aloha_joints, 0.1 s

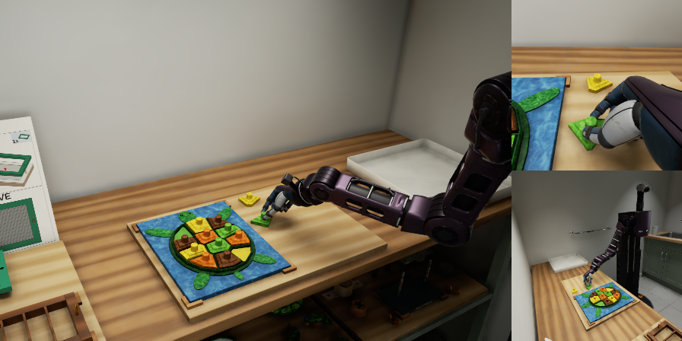R joints -13 17 48 93 2 -50 77, 297 -586 44, 59 -13 -80, -21 -98 0, 4, tips 13 28 104, 13 52 105, 6 37 59, -8 34 53, -18 33 48. Torso joints 769. Base. Camera 685 374 679, -31 -84 -45, -94 33 4
[-0.228, 0.304, 0.839, 1.628, 0.034, -0.866, 1.347, 0.05, 0.013, 0.028, 0.104, 0.013, 0.052, 0.105, 0.006, 0.037, 0.059, -0.008, 0.034, 0.053, -0.018, 0.033, 0.048, 0.769, 0.000, 0.000, 0.000]

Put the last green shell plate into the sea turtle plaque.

[-0.238, 0.327, 0.842, 1.678, 0.069, -0.920, 1.332, 0.00, 0.013, 0.034, 0.103, 0.014, 0.047, 0.104, 0.006, 0.037, 0.058, -0.008, 0.034, 0.052, -0.018, 0.033, 0.047, 0.769, 0.000, 0.000, 0.000]
